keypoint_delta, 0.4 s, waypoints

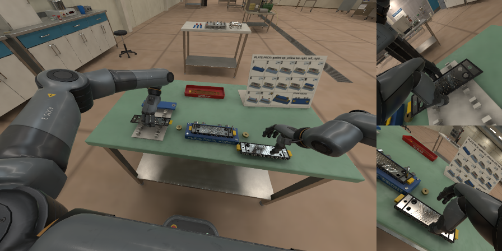R 352 456 297, -7 100 3, 13 -2 99, 68, tips 17 5 123, 27 89 125, 6 89 124, -16 89 121. L -203 487 466, -8 100 -1, 18 2 98, 53, tips 17 -11 123, 27 -81 125, 6 -81 125, -16 -80 121. Base. Camera 543, 0 75 66, 100 0 0

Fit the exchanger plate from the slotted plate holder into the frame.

R500499500501501505499501496t500500500i500499500m500500500r500500500 L503462501479499479525501509t501481497i499511499m500506499r500503500 B500500500
